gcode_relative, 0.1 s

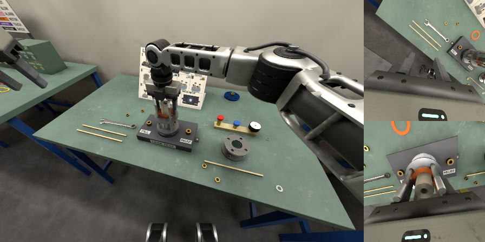R 496 63 956, 0 0 -100, -27 -96 0, 63. L 404 391 1122, 27 5 -96, 19 -98 0, 49. Base. Head 0 46. Camera 121 0 1277, 70 0 -72, 0 -100 0

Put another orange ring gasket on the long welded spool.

T1 G91 G1 X0.0 Y-0.3 Z0.6 A0.0 B0.0 C0.0 S74.6
